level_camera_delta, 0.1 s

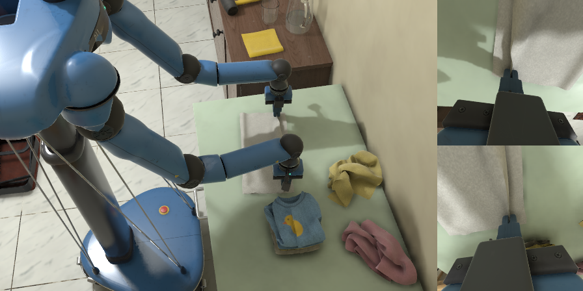R 162 1349 802, 0 100 0, 100 0 1, 2. L 157 1348 1121, 0 100 0, -100 0 -1, 2. Base. Camera 2172, -4 81 58, 100 5 0

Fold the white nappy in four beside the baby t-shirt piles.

R505503499500500500515 L504503500500500500515 B500500500
